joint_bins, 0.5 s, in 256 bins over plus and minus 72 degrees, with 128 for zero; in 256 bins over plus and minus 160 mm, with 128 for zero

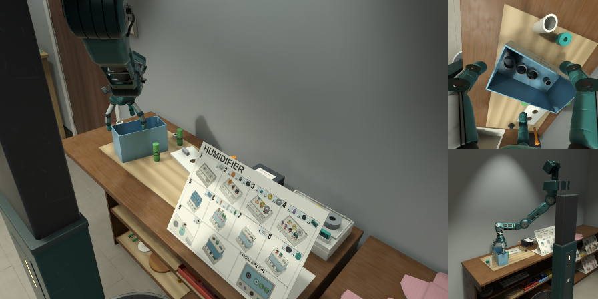R joints -51 41 52 33 -107 70, 354 413 157, 9 -2 -100, 97 -23 9, 139, tips 0 -77 153, 67 39 153, -68 39 153. Torso joints 794. Base. Camera -241 -630 752, 64 56 -52, 68 -73 5

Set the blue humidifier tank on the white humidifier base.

128 130 115 126 138 122 215 128 130 128 125 126 128 131 126 128 128 128 128 128
